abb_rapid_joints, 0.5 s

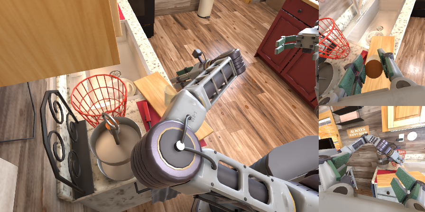R joints 42 21 -10 109 -62 87 -12, 463 -58 371, -28 96 -7, 89 23 -41, 112. L joints -49 125 56 122 -116 88 102, 589 316 216, 56 44 -70, 62 -78 0, 42. Torso joints 347. Camera 122 589 742, 55 -22 -81, -33 -94 4
T_ROB_R: MoveAbsJ [42.0,21.1,-9.8,109.4,-61.5,86.8,-11.5], vmax, fine, tool0;
T_ROB_R: g_MoveTo 111.9;
T_ROB_L: MoveAbsJ [-48.9,124.5,56.1,121.7,-115.6,87.5,101.5], vmax, fine, tool0;
T_ROB_L: g_MoveTo 41.7;
Set_torso [347.1];

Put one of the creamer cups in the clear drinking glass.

T_ROB_R: MoveAbsJ [42.1,21.0,-9.8,109.3,-61.5,86.8,-11.5], vmax, fine, tool0;
T_ROB_L: MoveAbsJ [-48.0,125.1,52.4,118.4,-116.3,83.5,100.0], vmax, fine, tool0;
T_ROB_L: g_MoveTo 38.0;
Set_torso [346.2];
